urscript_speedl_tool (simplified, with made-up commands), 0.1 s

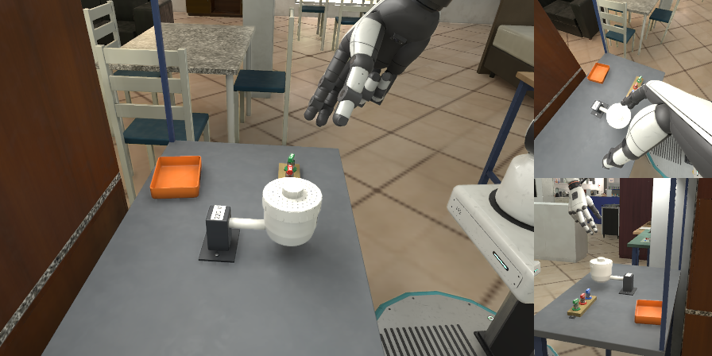R 103 225 534, -43 82 -39, -9 39 92, 126, tips 21 -7 177, 33 139 180, 9 142 178, -14 57 94, -30 56 84. Base. Camera 563, 1 55 84, 100 -3 0

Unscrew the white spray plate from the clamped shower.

speedl(in_tool([0.030, 0.074, 0.063, -0.43, -0.29, 0.45]), a=5)
rq_move(10)
set_thumb([0.000, 0.000, 0.000])
set_index([0.000, -0.018, 0.003])
set_middle([0.000, 0.000, 0.000])
set_ring([0.000, 0.000, 0.000])
set_little([0.000, 0.000, 0.000])
set_base([0.000, 0.000, 0.00])
